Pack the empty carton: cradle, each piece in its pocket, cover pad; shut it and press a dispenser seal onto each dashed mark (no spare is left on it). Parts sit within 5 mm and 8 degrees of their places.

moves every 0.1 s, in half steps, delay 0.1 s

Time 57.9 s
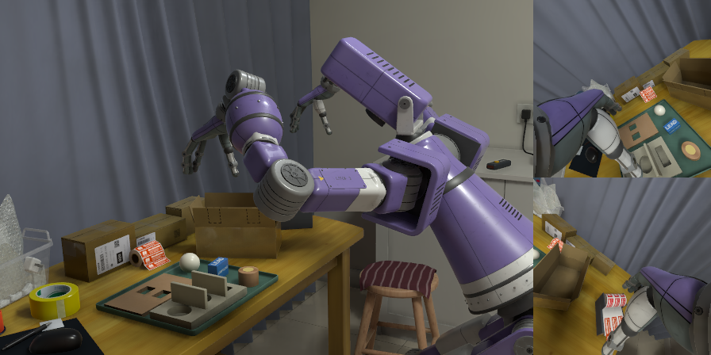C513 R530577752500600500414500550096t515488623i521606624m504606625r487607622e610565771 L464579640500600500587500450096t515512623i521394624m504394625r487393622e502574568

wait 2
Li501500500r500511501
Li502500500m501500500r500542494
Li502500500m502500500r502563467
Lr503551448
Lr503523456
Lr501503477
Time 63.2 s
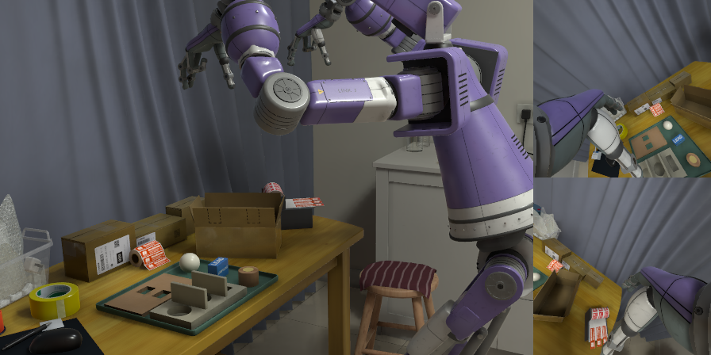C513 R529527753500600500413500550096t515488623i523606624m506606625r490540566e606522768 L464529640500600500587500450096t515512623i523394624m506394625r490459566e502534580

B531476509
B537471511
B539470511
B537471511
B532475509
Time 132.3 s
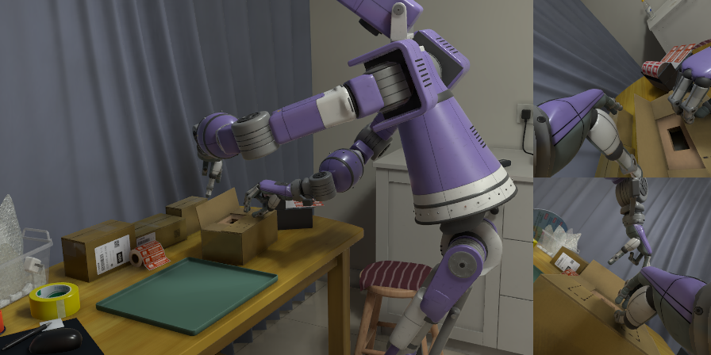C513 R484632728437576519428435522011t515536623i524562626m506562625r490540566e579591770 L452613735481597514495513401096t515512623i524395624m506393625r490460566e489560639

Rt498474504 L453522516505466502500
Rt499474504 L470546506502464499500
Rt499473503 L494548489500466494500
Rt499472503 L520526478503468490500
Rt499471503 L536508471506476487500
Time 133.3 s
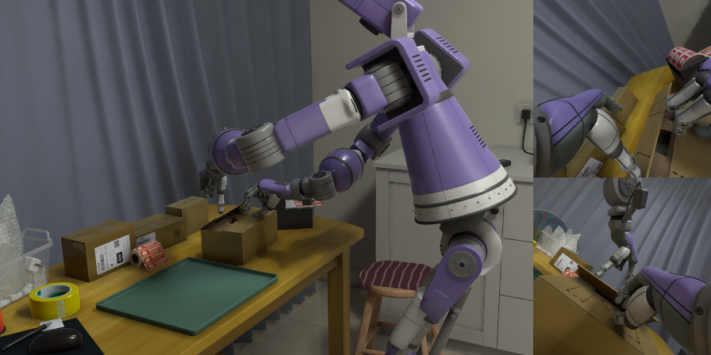C513 R484631728437575519428434522013t515534624i524562626m506562625r490540566e579591770 L458624728492599514536516408096t514511623i524395624m506393625r490460566e492565630

L523534488
L509524495
Rt499469502 L502516499t501501500
L500512500
L498508501
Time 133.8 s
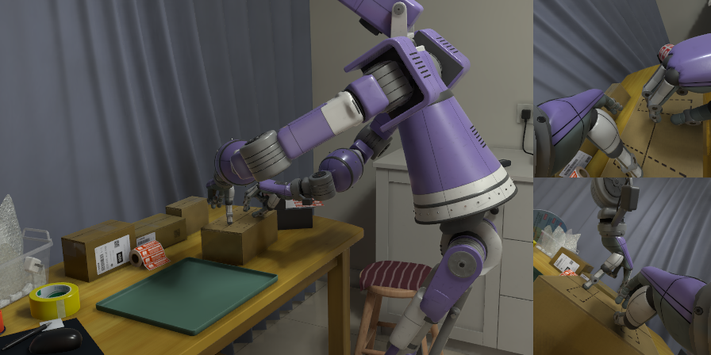C513 R484631728437575519428434522013t515534624i524562626m506562625r490540566e579591770 L463631726494599515536516408096t515513623i524395624m506393625r490460566e495570627

L498506501
Rt498469502
hold
Lt500499500
R506510498
R506490498
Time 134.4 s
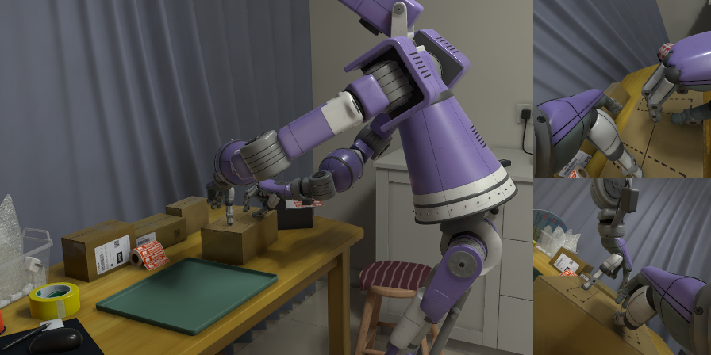C513 R484631728437576519428435522015t515532624i524562626m506562625r490540566e579591770 L462632726494599514536515408096t516514622i524395624m506393625r490460566e495570627

R518478511500496500500 Lt499498501
R545476531503490508500
R566484549502488512500t499488499 Lt497497501
R576496556501488515500t499499499 L500504500t497497501
R584504560501488516500t500510500e588462552 Lt497496501
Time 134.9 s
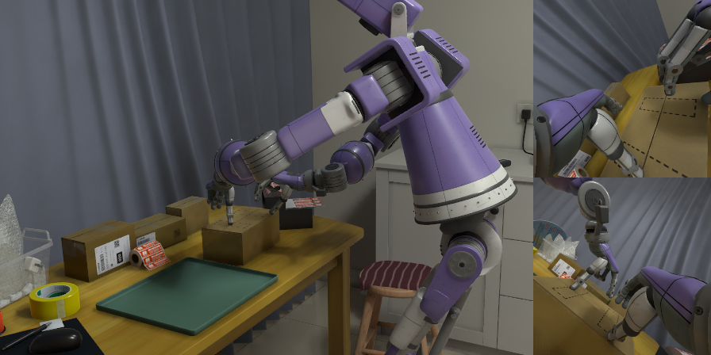C513 R497626737430570514431429516041t514506626i524562626m506562625r490540566e594585782 L463632726494599514536515408096t517514623i524395624m506393625r490460566e495570627

R582506561501488516500t501521500e581458546
R582508561501488515500t501521499e581458538 Lt497496501
R580508559503488514500t501516499e574458530
R580508559503488514500t500508499e565456522
R580508559501488515500e556458517
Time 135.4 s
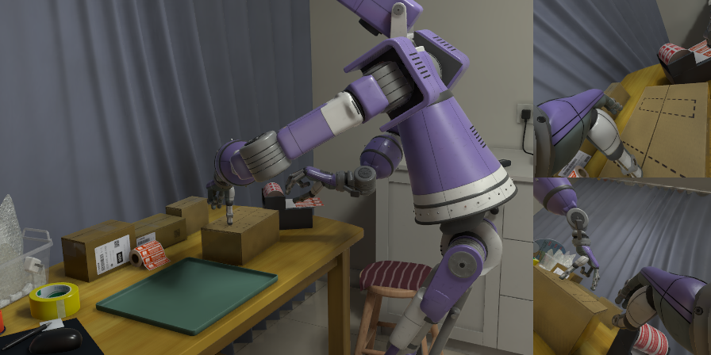C513 R519627754420560507441420507017t515530625i524562626m506562625r490540566e614573792 L463631726494599514536516408096t515512623i524395624m506393625r490460566e495570627

R580508559501488515500e549460513
R580510561501488515500
R578508562501488515500
R580510559501488515500
R570518556501488515500
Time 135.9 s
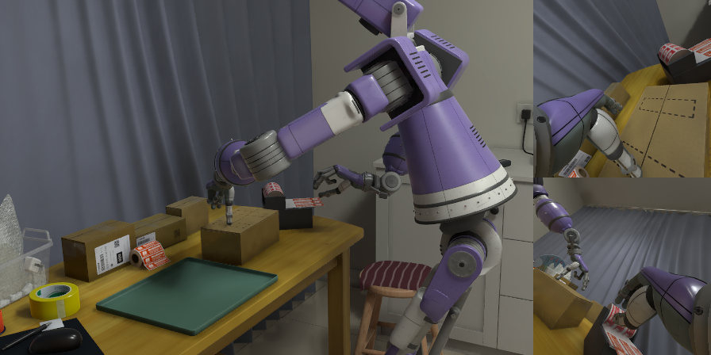C513 R539628769413549498451413500016t515531625i524562626m506562625r490540566e624565794 L462631726494599514536516408096t514512623i524395624m506393625r490460566e495570627

R554536547502490512500
R531550534501494508500
R505558513 Lt500498500
R488550502e470542485
R489528499
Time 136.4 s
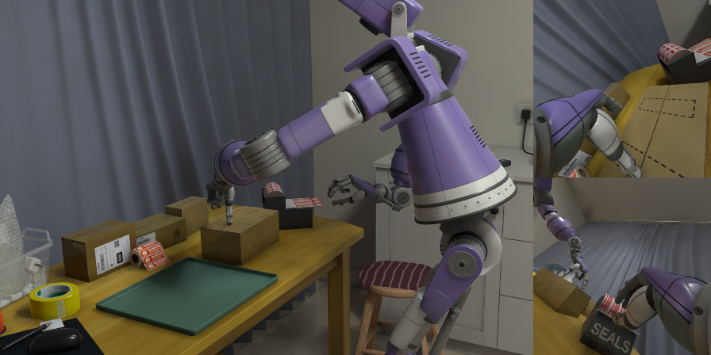C513 R549639777410542492458409497015t515531625i524562626m506562625r490540566e624572791 L462631726494599514536515408096t514512623i524395624m506393625r490460566e495570627

R494512500
hold
Lt500497500
Lt500496501
hold
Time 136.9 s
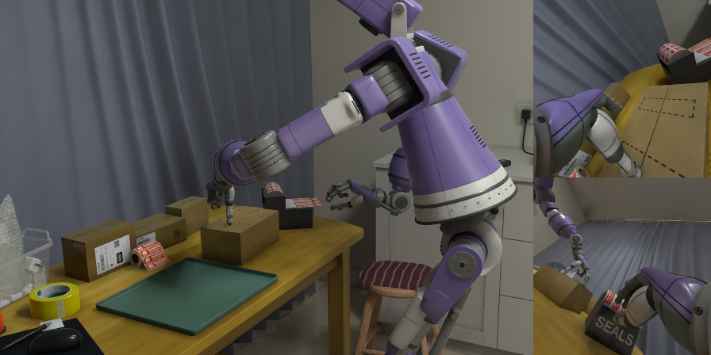C513 R548642777410542493458409497015t515531625i524562626m506562625r490540566e621575790 L462631726494599514536515408096t515512622i524395624m506393625r490460566e494570627

Lt501496501
hold
hold
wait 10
R480502496 Lt501497501
R460502495
